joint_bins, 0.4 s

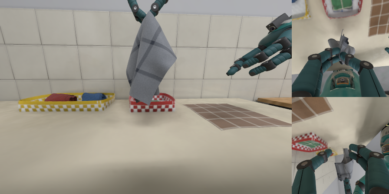R joints 106 113 -80 115 152 -61 -157, 427 -259 952, 5 76 -65, -98 17 12, 42, tips 0 -30 145, 12 29 146, -12 29 146. L joints 144 40 -73 81 -64 105 -22, 460 -22 1078, 0 0 -100, -17 -99 0, 0, tips 0 7 144, 12 -8 146, -12 -7 145. Torso joints 359. Base. Head -3 12. Camera 185 -5 934, 98 -5 -21, -5 -100 0

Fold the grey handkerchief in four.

129 114 128 132 139 148 131 85 128 128 128 128 128 128 128 128 128 130 142 120 127 131 128 65 1 128 128 128 128 128 128 128 128 128 127 128 128 128 128 128
